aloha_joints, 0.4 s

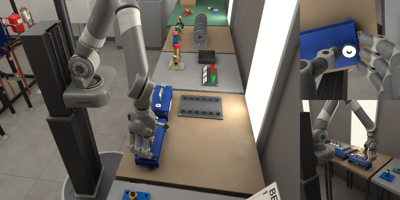R joints 1 28 -50 124 20 49 25, 368 -306 953, 0 -1 -100, -36 -93 1, 33, tips 0 -28 175, 30 25 177, 0 28 179, -30 25 177. Torso joints 784. Base. Camera 483 -961 1647, -11 81 -58, 99 9 -5
[0.021, 0.493, -0.876, 2.161, 0.350, 0.848, 0.442, 0.21, 0.000, -0.028, 0.175, 0.030, 0.025, 0.177, 0.000, 0.028, 0.179, -0.030, 0.025, 0.177, 0.784, 0.000, 0.000, 0.000]

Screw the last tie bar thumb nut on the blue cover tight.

[0.232, 0.412, -0.619, 2.157, 0.174, 0.782, -0.310, 0.21, 0.000, -0.028, 0.175, 0.030, 0.027, 0.178, 0.000, 0.027, 0.179, -0.030, 0.027, 0.178, 0.784, 0.000, 0.000, 0.000]
